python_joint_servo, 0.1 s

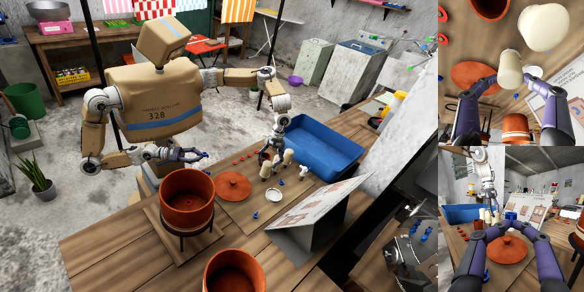R joints 7 24 -60 128 16 -15 100, 355 24 192, 67 73 13, 74 -68 3, 0, tips 0 -7 145, 0 7 146. L joints 111 39 -115 76 -66 22 -16, 506 319 125, 14 -21 -97, 83 56 0, 41, tips 0 28 145, 0 -29 146. Torso joints 459. Base. Camera 990 -390 907, -59 48 -65, 57 82 9
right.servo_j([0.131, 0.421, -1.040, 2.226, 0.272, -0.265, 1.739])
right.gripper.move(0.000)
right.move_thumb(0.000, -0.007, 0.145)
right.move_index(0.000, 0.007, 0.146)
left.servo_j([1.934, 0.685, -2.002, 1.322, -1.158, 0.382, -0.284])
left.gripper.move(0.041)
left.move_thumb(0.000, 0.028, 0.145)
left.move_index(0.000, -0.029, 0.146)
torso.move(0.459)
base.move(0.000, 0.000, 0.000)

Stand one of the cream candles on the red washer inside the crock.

right.move_thumb(0.000, 0.017, 0.131)
right.move_index(0.000, -0.032, 0.117)
left.servo_j([1.965, 0.675, -2.000, 1.308, -1.188, 0.406, -0.291])
left.gripper.move(0.026)
left.move_thumb(0.000, -0.001, 0.134)
left.move_index(0.000, 0.013, 0.126)
